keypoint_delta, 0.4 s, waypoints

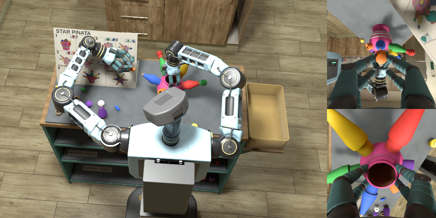R 101 1535 1121, 0 100 1, 28 1 -96, 53, tips 19 -34 130, 19 35 131, -19 35 131, -19 -34 131. L -107 1476 1157, 87 47 -13, 15 0 99, 21, tips 18 18 131, 19 -19 131, -19 -21 130, -19 18 130. Base. Camera 2566, 3 85 52, 100 -4 0

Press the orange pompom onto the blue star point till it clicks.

R500504499504500486497500514t499513498i501482497m501483497r501520496 L500500500498500484503500515t500499499i500503499m500501500r500500500 B500500500
